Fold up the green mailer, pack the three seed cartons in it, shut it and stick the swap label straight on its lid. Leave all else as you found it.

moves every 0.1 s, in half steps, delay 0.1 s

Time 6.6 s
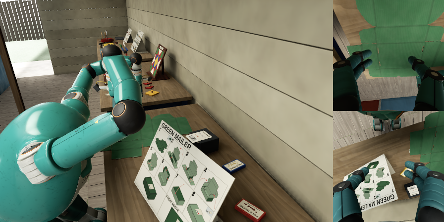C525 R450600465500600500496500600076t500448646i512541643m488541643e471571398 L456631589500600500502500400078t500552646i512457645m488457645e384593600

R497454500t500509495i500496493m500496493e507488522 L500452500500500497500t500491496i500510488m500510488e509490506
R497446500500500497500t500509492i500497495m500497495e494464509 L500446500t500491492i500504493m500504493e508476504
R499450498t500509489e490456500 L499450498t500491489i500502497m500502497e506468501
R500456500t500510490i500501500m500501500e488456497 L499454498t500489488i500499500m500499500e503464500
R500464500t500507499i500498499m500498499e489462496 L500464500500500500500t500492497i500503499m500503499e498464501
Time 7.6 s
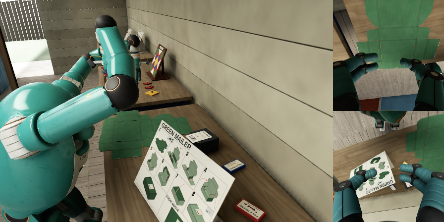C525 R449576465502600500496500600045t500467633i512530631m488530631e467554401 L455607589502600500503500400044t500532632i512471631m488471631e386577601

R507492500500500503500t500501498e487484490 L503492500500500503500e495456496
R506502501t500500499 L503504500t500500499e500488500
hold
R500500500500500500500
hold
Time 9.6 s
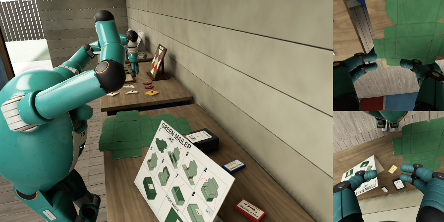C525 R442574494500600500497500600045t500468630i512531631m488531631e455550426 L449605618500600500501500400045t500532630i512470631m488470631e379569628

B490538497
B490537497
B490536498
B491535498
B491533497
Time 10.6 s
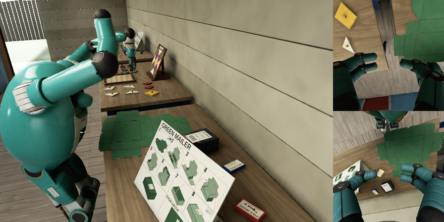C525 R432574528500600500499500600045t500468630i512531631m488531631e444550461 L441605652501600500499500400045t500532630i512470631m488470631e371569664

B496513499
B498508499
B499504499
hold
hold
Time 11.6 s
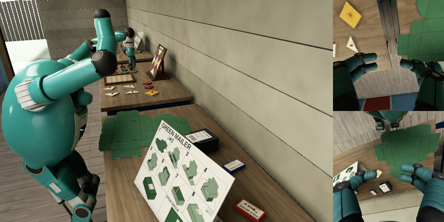C525 R430574534500600500499500600045t500468630i512531631m488531631e442550468 L440605658501600500499500400045t500532630i512470631m488470631e370569672

B498506499
B498507499
B498508499
B498508500
B497509500
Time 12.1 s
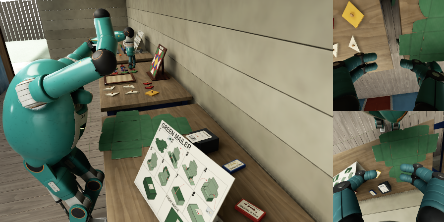C525 R429574537500600500500500600045t500468630i512531631m488531631e441550471 L439605661501600500499500400045t500532630i512470631m488470631e369569675

B497509499
B498509499
B498510499
B497510499
B497510499
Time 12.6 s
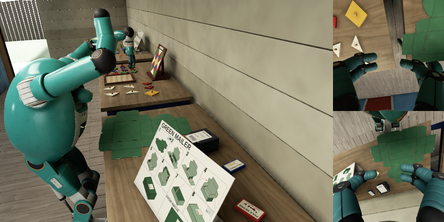C525 R428574542500600500500500600045t500468630i512531631m488531631e439550476 L439605666501600500498500400045t500532630i512470631m488470631e368569680

B497510500
B497511500
B497511499
B498510499
B498510499
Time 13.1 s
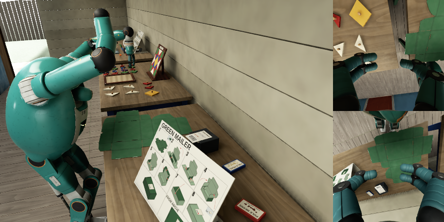C525 R426574548500600500500500600045t500468630i512531631m488531631e438550481 L437605672501600500498500400045t500532630i512470631m488470631e367569686

B497510499
B497509499
B498509500
B498508500
B498507499
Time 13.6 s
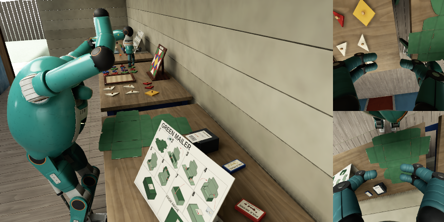C525 R425574552500600500500500600045t500468630i512531631m488531631e436550486 L436605676501600500498500400045t500532630i512470631m488470631e366569691

B498507499
B498507500
B498506500
B499505500
B499504499
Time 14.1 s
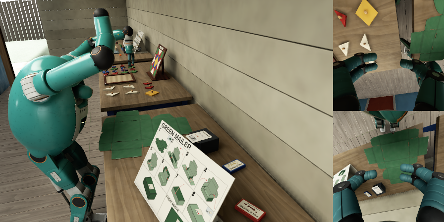C525 R424574556500600500501500600045t500468630i512531631m488531631e435550490 L435605680501600500498500400045t500532630i512470631m488470631e365569695

B499503499
hold
B500501500
hold
hold
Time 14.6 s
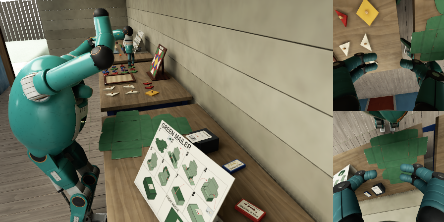C525 R424574557500600500501500600045t500468630i512531631m488531631e435550491 L435605681501600500498500400045t500532630i512470631m488470631e365569696

hold
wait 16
E497501
E481508
E451521
E417535
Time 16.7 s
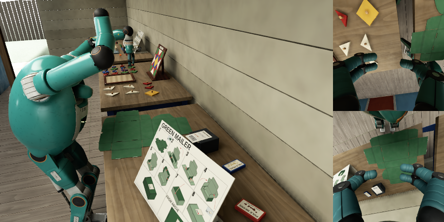C525 R424574557500600500501500600045t500468630i512531631m488531631e435550491 L436605681501600500498500400045t500532630i512470631m488470631e365569696

E388547
E370555
E367556
E378551
E404540
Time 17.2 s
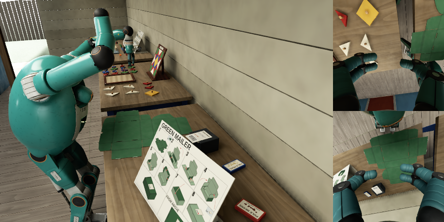C525 R424574557500600500501500600045t500468630i512531631m488531631e435550491 L436605681501600500498500400045t500532630i512470631m488470631e365569696

E440525
hold
hold
hold
hold
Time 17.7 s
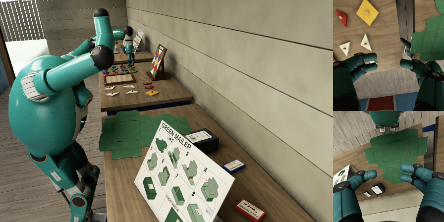C525 R424574557500600500501500600045t500468630i512531631m488531631e435550491 L436605681501600500498500400045t500532630i512470631m488470631e365569696

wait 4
R496502502502502504500
R490506507505504508500
R485508511507508512500e502506494
R479508515511510517500e501506490
R473508518513514521500e501508486
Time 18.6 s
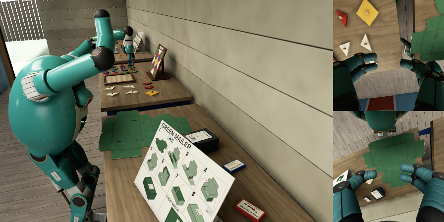C525 R421575559494600504505496600045t500468630i512531631m488531631e435551491 L436605681501600500498500400045t500532630i512470631m488470631e365569696

R469508518514518525500e503514486
R463504522514520531500e503516484
R458502527517524539500e505520482
R454494529517528543500e505522480
R454488531515532549500e505526478
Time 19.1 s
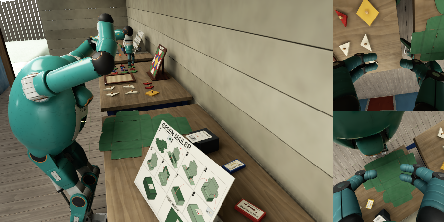C525 R411577566468592521527487595045t500468630i512531631m488531631e436554487 L436605681500600500498500400045t500532630i512470631m488470631e365569696

R454476533514534555500e502524476
R456468533510538561500e502528474
R462458534508542568500e500530472
R472448536505544574500e500532468
R486440535501546582500e500534468
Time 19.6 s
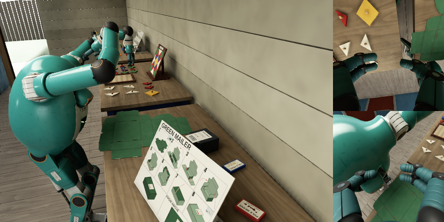C525 R398567576436561547562505578045t500468630i512531631m488531631e436561480 L436605681501600500498500400045t500532630i512470631m488470631e365569696

R504434534498546588500e500540466
R522428533496546592500e496534466
R544430531492546597500e494534464
R564436526488546601500e492536464
R581446521489544603500e492536466
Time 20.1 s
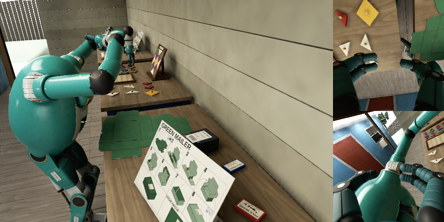C525 R404547585435506575560565547045t500468630i512531631m488531631e436569472 L436605681501600500498500400045t500532630i512470631m488470631e365569696

R593460516492540601500e490532469
R597474514494538595500
R593486508495538584500
R586502502495538574500
R582516499492538569500
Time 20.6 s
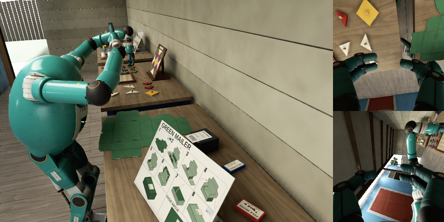C525 R430539589479471593497596529045t500468630i512531631m488531631e433577464 L436605681501600500498500400045t500532630i512470631m488470631e365569696

R584532495488538567500
R591554488484540569500e491500481
R601574478481542573500e491502481
R606596465479544578500
R603608451479546579500
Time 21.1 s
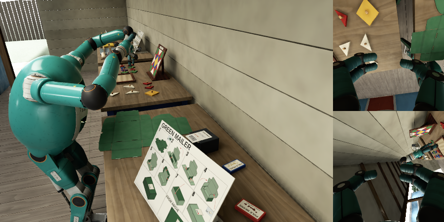C525 R456553585530488595447580527045t500468630i512531631m488531631e431579458 L436605681501600500498500400045t500532630i512470631m488470631e366569696

R590618438481548579500
R575622425481550577500e487496479
R557624414481550575500
R542622401483552573500
R525618392487554571500
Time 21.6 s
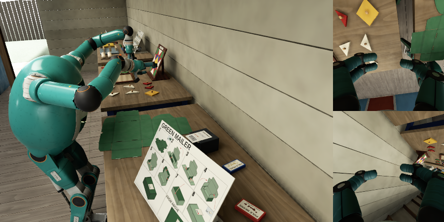C525 R477587565559538571420535549045t500468630i512531631m488531631e427578452 L436605681501600500498500400045t500532630i512470631m488470631e365569696

R511614383488556571500
R496606378490556569500
R484594381492556563500
R475578391491554555500
R470564406493548547500
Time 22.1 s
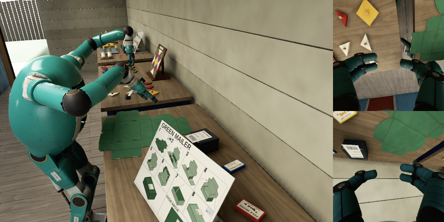C525 R477617532550579536446496584045t500468630i512531631m488531631e420578443 L436605681501600500498500400045t500532630i512470631m488470631e365569696

R469550420494542538500
R470540436496534532500
R475528450496528526500
R482520463495520518500
R489512479497512510500
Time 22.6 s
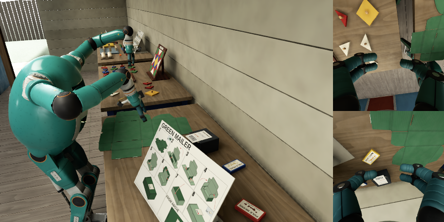C525 R469628513532593518480488597045t500468630i512531631m488531631e414577437 L436605681501600500498500400045t500532630i512470631m488470631e365569696

R494506492
R498502498500502502500
hold
hold
hold
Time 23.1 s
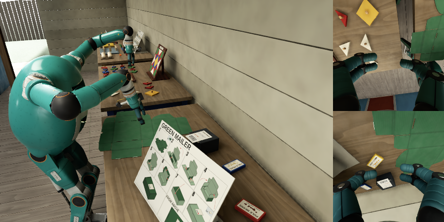C525 R468630511529594516485488598045t500468630i512531631m488531631e413577437 L436605681501600500498500400045t500532630i512470631m488470631e365569696

hold
L502502496498500498500
L505504490494498496500
L511506481490496497500
L514510473488496495500
L518510467484494493500
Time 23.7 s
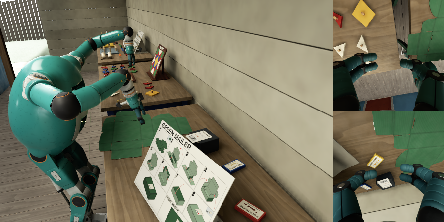C525 R468630511529594516485488598045t500468630i512531631m488531631e413577437 L437606678503600495499495400045t500532630i512470631m488470631e366569696

L519510459477492491500
L523510452473490490500
L526510444469488490500e500520504
L528508436465486492500e504522504
L531502428461484492500
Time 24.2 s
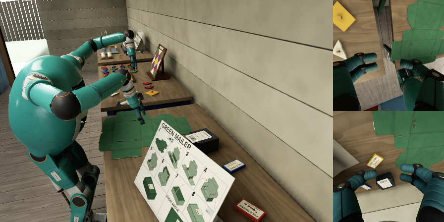C525 R468630511529594516485488598045t500468630i512531631m488531631e413577437 L444609664512595473507472404045t500532630i512470631m488470631e366572696

L533496422457480493500
L535488420451478493500
L537480417446474497500
L539474417442472502500
L541466417438470504500
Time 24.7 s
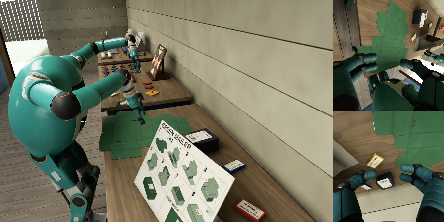C525 R468630511529594516485488598045t500468630i512531631m488531631e413577437 L454605642525575439522434429045t500532630i512470631m488470631e368576697

L543458423435468510500
L546450429431466516500e516530499
L548446439429464521500e512526499
L553448451428462527500e518526497
L558450460424462535500e520528497
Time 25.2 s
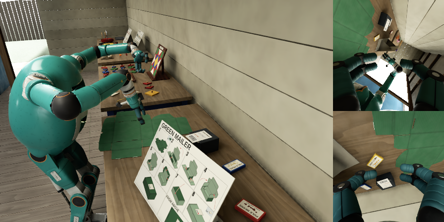C525 R468630511529594516485488598045t500468630i512531631m488531631e413578437 L466592622542532415547412490045t500532630i512470631m488470631e372583697

R500500500 L560458472422462541500e524528494
L563472484423462547500e522528495
L566486494425462551500e526526492
L568508500425462557500e528526492
L566528504428462563500
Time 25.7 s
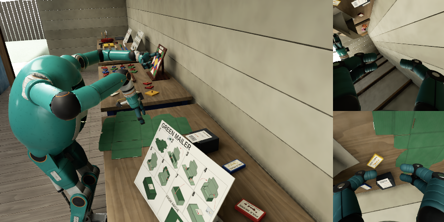C525 R468630511529594516485488598045t500468630i512531631m488531631e413577437 L484583617566496425567458561045t500532630i512470631m488470631e378590695

L560550504432462568500
L552566503433462574500
L546584499429460583500
L538590496427460587500e545500483
L528586494428458589500e551480481
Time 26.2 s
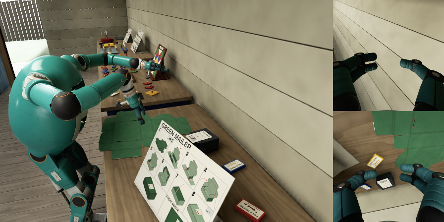C525 R468630511529594516485488598045t500468630i512531631m488531631e413577437 L499600618588510453536550578045t500532630i512470631m488470631e388595692

L518574495429456585500e549474481
L508564494431454579500e545478479
L501556490435452574500e543482479
L495548484440452568500e543484477
L489548479446450566500e543488475
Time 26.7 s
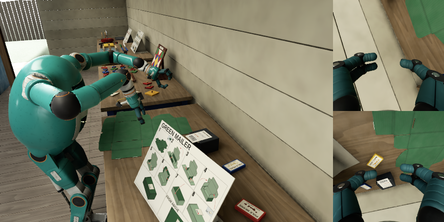C525 R468629511529594516485488598045t500468630i512531631m488531631e413577437 L503618617583546468464587533045t500532630i512470631m488470631e400591687

L482538475452450561500e541486475
L474534474458450559500e539486475
L468530474464450556500e536486474
L466522472469452554500e534484474
L462520472475454552500e532482474
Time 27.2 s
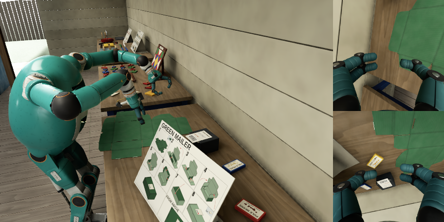C525 R468630511529594516485488598045t500468630i512531631m488531631e413577437 L497629610560576474421553469045t500532630i512470631m488470631e411587680

L460518474481454549500e530482474
L458506477487456545500e528480474
L459504481491460541500e525482476
L459502483494462538500e523482477
L461494484498464536500e521480479
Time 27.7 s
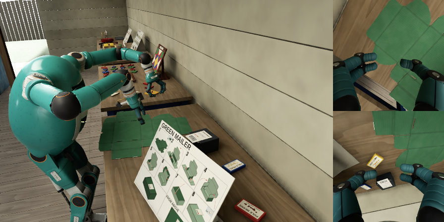C525 R468630511529594516485488598045t500468630i512531631m488531631e413577437 L484634603530593479430506428045t500532630i512470631m488470631e419582673

L461494486500466532500e519482479
L463494486502470530500e517484481
L469488490502474526500e515482481
L471492492503478522500e513486483
L475490492505480518500e511488485
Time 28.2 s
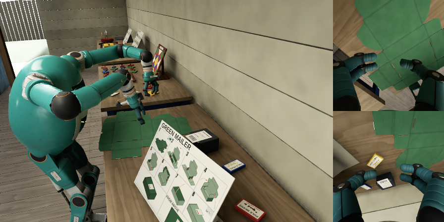C525 R468630511529594516485488598045t500468630i512531631m488531631e413577437 L474632599508598484455489412045t500532630i512470631m488470631e423577668

L480492495505482516500e509490487
L484492497505486514500e507490492
L486494497503490510500
L490496497502494506500
hold
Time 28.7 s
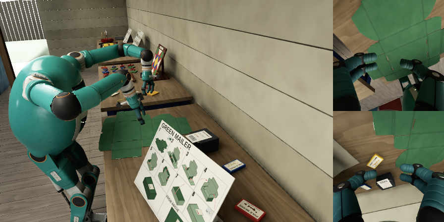C525 R468630511529594516485488598045t500468630i512531631m488531631e413578437 L469630598497599488468488406045t500532630i512470631m488470631e426575665

L500500500500500502500
hold
L500500500
hold
R506502506e504494506 L502504506
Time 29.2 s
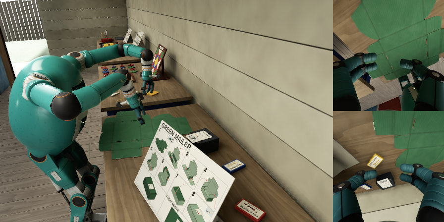C525 R468630511529594516485488598045t500468630i512531631m488531631e413578437 L468630598496599488469488406045t500532630i512470631m488470631e426575665

R526512526 L512520533
R549522549500498500500 L524538561500498500500
R562534560 L533554572
R566538562 L537558572
R564546558 L536564564
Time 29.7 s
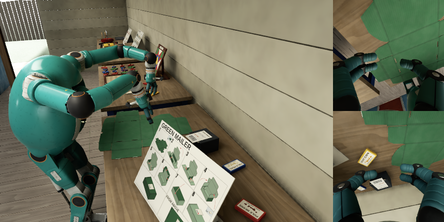C525 R478635522528595516484488598045t500468630i512531631m488531631e422581446 L474639611496599488470488405045t500532630i512470631m488470631e423578669

R563552552 L539570554
R563558544 L542580537
R562566536 L544584523
R560574522 L539578510e520536473
R555576513 L532570502
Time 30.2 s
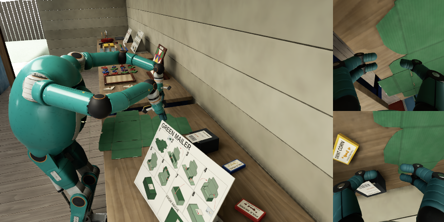C525 R495651534528595516484488598045t500468630i512531631m488531631e433591464 L485659622496599488470488405045t500532630i512470631m488470631e424588667

R544574505 L524554500
R534566500 L516538501
R524554498e501522522 L508520499
R516538499
R508518499
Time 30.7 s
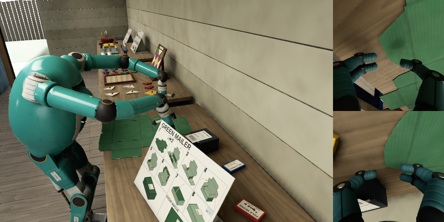C525 R505669536528595516484488598045t500468630i512531631m488531631e435600474 L490671622496599489470488405045t500532630i512470631m488470631e427595661

hold
R500500500
hold
R498504500 L500504500
R498516506 L502516498
R499528510 L504528494
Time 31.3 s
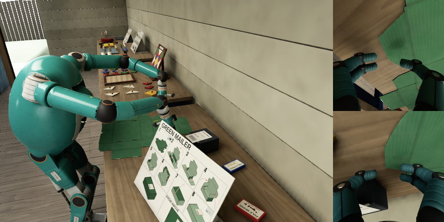C525 R505670536529594516484488598045t500468630i512531631m488531631e435601475 L490671622496599489470488405045t500532630i512470631m488470631e427595661

R497534512 L504534494
R499530510 L504530494
R498518504 L502518496
hold
hold
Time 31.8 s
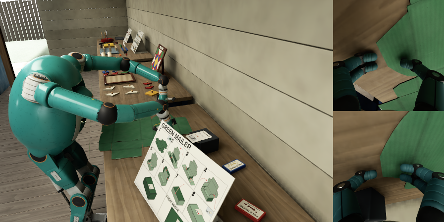C525 R505677538529594516483488598045t500468630i512531631m488531631e435605478 L491677621497599489470488405045t500532630i512470630m488470630e428598659

hold
Li500499502m500499501
hold
Li500498502
R504498502 Lm500499502
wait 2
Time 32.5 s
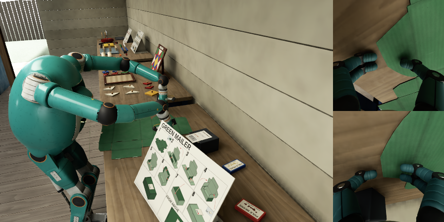C525 R505678538529594516484488598045t500468630i512531631m488531631e435605478 L491677621497599489470489405045t500532630i512470630m488470630e428598659

Li500498503
R500504500 Lm500498502
R500506500
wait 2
R500502504 L500508494i500497502
R501502510 L499506488
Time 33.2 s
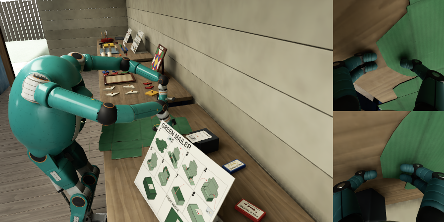C525 R505678538529594516484488598045t500468630i512531631m488531631e435606478 L491677621497599489470489405045t500532630i512470630m488470631e428598659

R501500514 L501504484
R501500512 L501504484i500499502
R501500508 Lm500500501
hold
Li500501501
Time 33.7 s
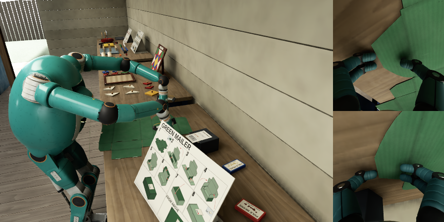C525 R504678540529595516484488598045t500468629i512530631m488531631e435606480 L491676618497599489470489405047t500532630i512468631m488468631e429598658

Lm500501500
hold
R500500502 L498506496i500501501
L498506494i500502501
R500500502 Lm500501500
Lm500501499
Li500502500
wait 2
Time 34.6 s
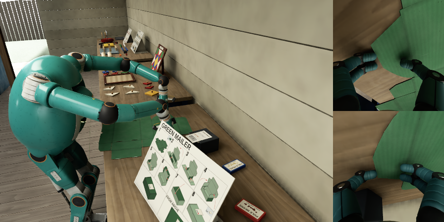C525 R504678541529594516484488598045t500468630i512531631m488531631e435606480 L491676618497599489470489405045t500532630i512469631m488470631e429598657

L498504496
hold
R500502502t500501500 Li500502500
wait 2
R498502502 L500504496
R498502504 L500504494i500503500
Rt500502499
hold
Rt500503499
hold
Rt500502500i500498499m500498499 L500502494498502500500
R500498502502500500500t500503500i500497499m500497499 L500500494494502500500
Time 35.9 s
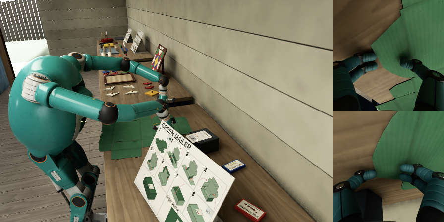C525 R504678541529594516484489598046t500467630i512531631m488531631e435606481 L491677618497599489471489405046t500532630i512469630m488470631e429599657

R498496502504498500500t500505499i500496499m500496499 L498498496488502499500
R498490500510496501500t500502499i500501500m500501500 L498494498480502497500i500504500
R500484500516494503500i500502501 L496488498470502494500
R500480500518494503500t500502499m500503501 L496482500463504486500i500505500
R500478500518496501500 L496482504463506482500
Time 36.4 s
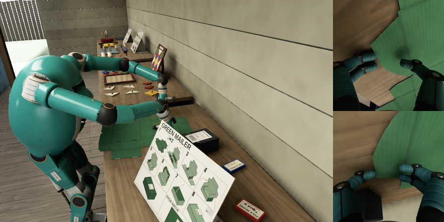C525 R504676541527594523481482597045t500467630i512529630m488529630e434606477 L491675617499597475469476408046t500532630i512468632m488470631e426600662

R498486500i500501500 L498488502475504488500i500506499e474502530
R500496500504498500500t500504499 Li500506498
R500500502
Rt500505499
Li500505498
